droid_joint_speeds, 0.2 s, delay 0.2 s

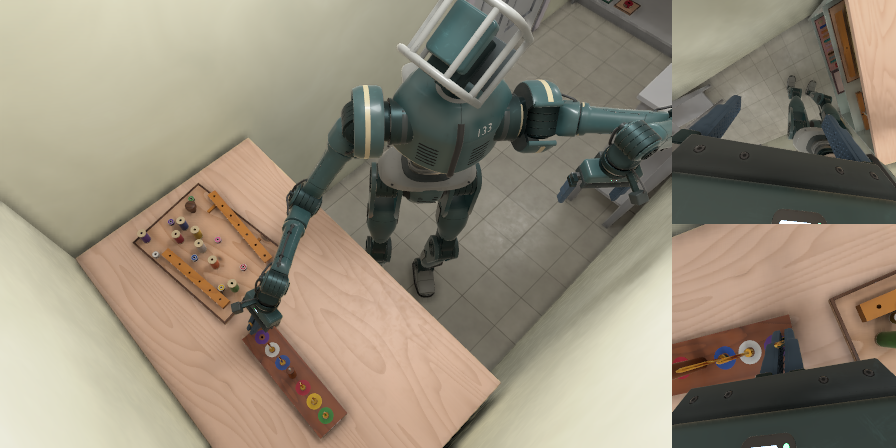R joints 12 29 14 90 7 -84 -143, 468 -540 79, 30 -40 -87, -79 -61 0, 4. L joints 127 68 -83 123 -54 115 -117, 289 280 454, 0 0 -100, 0 -100 0, 110. Torso joints 508. Base. Camera 828 -302 1421, -45 0 -89, 3 100 -1

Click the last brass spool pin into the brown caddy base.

[-0.01, -0.01, 0.01, 0.02, 0.04, 0.02, -0.02, 1.00, 0.00, 0.00, 0.00, 0.00, 0.00, 0.00, 0.00, 0.00, 0.000, 0.000, 0.000, 0.00]
